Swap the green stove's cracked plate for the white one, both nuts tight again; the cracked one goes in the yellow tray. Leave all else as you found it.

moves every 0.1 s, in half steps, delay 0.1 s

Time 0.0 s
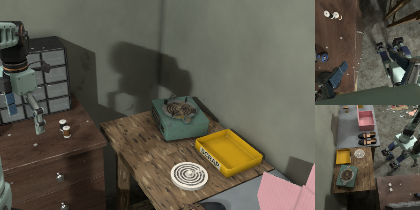C531 R408642456500600500577500436138e422555371

hold
R500496500
R500488500e500488500
R500478500e500476500
R500468500e500466500
R500456500e500460500
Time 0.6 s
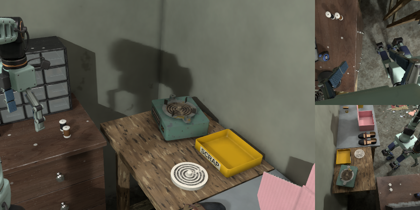C531 R408637456500600500577500436138e422551370

R500446500e500456497
R500452500e499458498
R500458500e500458500
R500460500e500458500
R503460500e500460500
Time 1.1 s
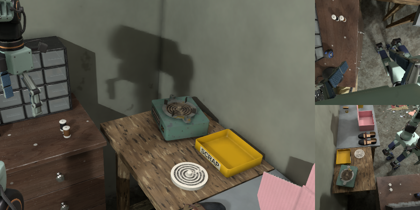C531 R408625456500600500577500436138e422541370

R497462500e500460500
R500460500e500460500
R500458500e500458500
R500458500e500458500
R500458500e500458500
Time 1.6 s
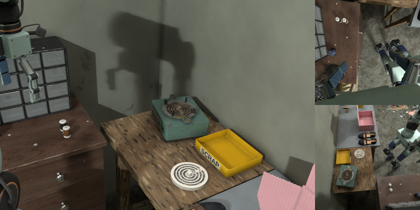C531 R408614456500600500577500436138e422530370

R500460500e500460500
R500462500e500460500
R500460500e500460500
R500462500e500460500
R500460500e500460500
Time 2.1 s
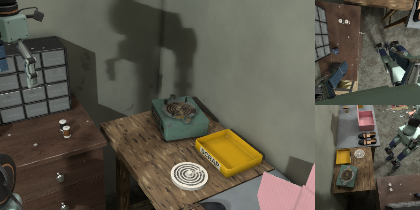C531 R408603456500600500577500436138e422519370

R500460500e500458500
R500468500e501460502
R500478500e501464504
R500490500
hold
